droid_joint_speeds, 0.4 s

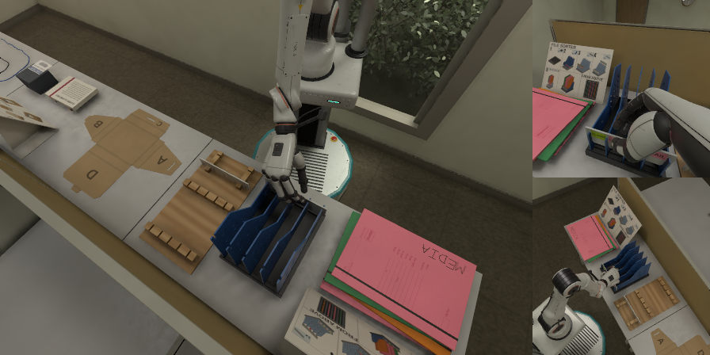R joints 7 21 145 143 43 -142, 552 59 132, 23 46 -86, 95 -31 9, 17, tips 21 47 177, 34 85 178, 9 86 178, -14 57 94, -30 55 84. Torso joints 564. Base. Camera 929 84 874, -47 -17 -86, -25 97 -5

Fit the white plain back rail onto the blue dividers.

[0.54, -0.21, -0.10, -1.30, -0.22, 1.25, 0.85, 0.000, -0.006, 0.000, 0.000, 0.005, 0.000, 0.000, 0.003, 0.000, 0.000, 0.000, 0.000, 0.000, 0.000, 0.000, 0.000, 0.000, 0.000, 0.000]
